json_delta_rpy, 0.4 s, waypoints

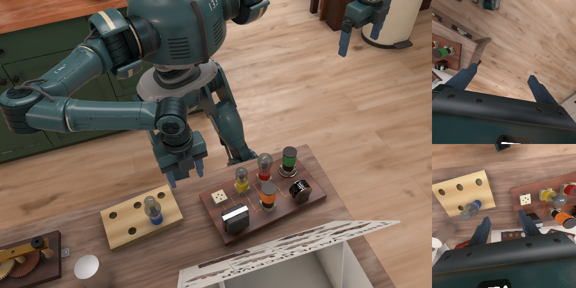R 420 -235 164, 1 0 -100, 16 99 0, 60. L 412 328 294, 0 0 -100, 0 100 0, 110. Base. Camera 922 -418 884, -57 31 -76, 55 83 -7

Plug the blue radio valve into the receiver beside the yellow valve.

{"right": {"position": {"x": -25.1, "y": -101.3, "z": -15.8}, "rotation": {"roll": -0.3, "pitch": 0.2, "yaw": -0.2}}, "left": {"position": {"x": -0.2, "y": -0.3, "z": 0.1}, "rotation": {"roll": 0.1, "pitch": 0.0, "yaw": 0.0}}}
